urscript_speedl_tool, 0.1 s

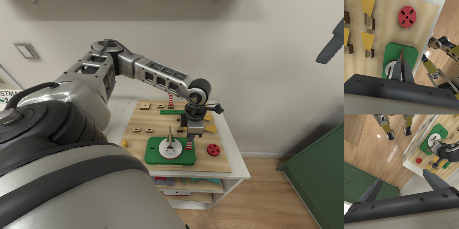R 231 36 110, 0 100 0, -69 0 72, 110. L 75 377 282, 0 100 0, -4 0 -100, 5. Base. Head 46 42. Camera 498, 0 67 74, 100 0 0

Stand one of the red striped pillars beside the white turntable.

speedl(in_tool([0.000, 0.000, 0.000, 0.00, 0.00, 0.00]), a=5) # right
rq_move(0) # right
speedl(in_tool([0.000, 0.000, 0.000, 0.00, 0.00, 0.00]), a=5) # left
rq_move(198) # left
set_base([0.000, 0.000, 0.00])
set_head([0.00, 0.00])
